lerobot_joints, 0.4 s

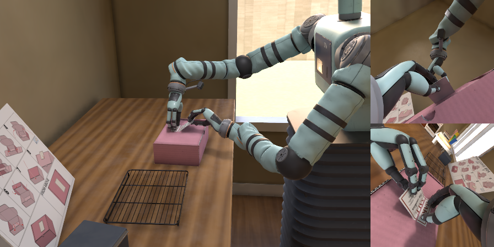R joints 60 28 -39 71 98 -82 -14, 571 -56 888, 0 0 -100, 27 96 0, 24, tips 13 21 105, 18 58 105, 4 57 105. L joints 37 20 -66 93 87 65 -84, 510 -49 907, 84 -39 -38, -41 1 -91, 0, tips 13 -33 105, 18 -44 105, 4 -44 104. Torso joints 255. Base. Camera 415 1172 1378, 9 -93 -37, -100 -9 -3
{"right_j1.pos": 59.9, "right_j2.pos": 28.2, "right_j3.pos": -38.8, "right_j4.pos": 70.8, "right_j5.pos": 98.4, "right_j6.pos": -81.7, "right_j7.pos": -14.2, "right_grip.pos": 30, "right_thumb_x.pos": 12.6, "right_thumb_y.pos": 20.6, "right_thumb_z.pos": 105.1, "right_index_x.pos": 17.9, "right_index_y.pos": 57.6, "right_index_z.pos": 104.9, "right_middle_x.pos": 3.6, "right_middle_y.pos": 57.1, "right_middle_z.pos": 105.5, "left_j1.pos": 37.5, "left_j2.pos": 19.9, "left_j3.pos": -66.3, "left_j4.pos": 93.0, "left_j5.pos": 87.5, "left_j6.pos": 65.2, "left_j7.pos": -83.8, "left_grip.pos": 0, "left_thumb_x.pos": 12.8, "left_thumb_y.pos": -32.6, "left_thumb_z.pos": 104.5, "left_index_x.pos": 17.8, "left_index_y.pos": -43.7, "left_index_z.pos": 105.1, "left_middle_x.pos": 3.8, "left_middle_y.pos": -44.3, "left_middle_z.pos": 104.2, "t1.pos": 255.0, "forward.pos": 0.0, "left.pos": 0.0, "turn_left.pos": 0.0}

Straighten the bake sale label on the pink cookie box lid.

{"right_j1.pos": 59.7, "right_j2.pos": 28.1, "right_j3.pos": -38.8, "right_j4.pos": 70.4, "right_j5.pos": 98.3, "right_j6.pos": -81.5, "right_j7.pos": -14.6, "right_grip.pos": 31, "right_thumb_x.pos": 14.1, "right_thumb_y.pos": 21.0, "right_thumb_z.pos": 105.3, "right_index_x.pos": 18.0, "right_index_y.pos": 57.8, "right_index_z.pos": 104.9, "right_middle_x.pos": 3.5, "right_middle_y.pos": 59.4, "right_middle_z.pos": 106.8, "left_j1.pos": 37.9, "left_j2.pos": 19.9, "left_j3.pos": -65.9, "left_j4.pos": 93.3, "left_j5.pos": 88.3, "left_j6.pos": 64.9, "left_j7.pos": -84.4, "left_grip.pos": 18, "left_thumb_x.pos": 13.5, "left_thumb_y.pos": -23.2, "left_thumb_z.pos": 104.6, "left_index_x.pos": 17.8, "left_index_y.pos": -52.8, "left_index_z.pos": 105.0, "left_middle_x.pos": 3.8, "left_middle_y.pos": -52.7, "left_middle_z.pos": 105.1, "t1.pos": 254.8, "forward.pos": 0.0, "left.pos": -0.1, "turn_left.pos": 0.0}
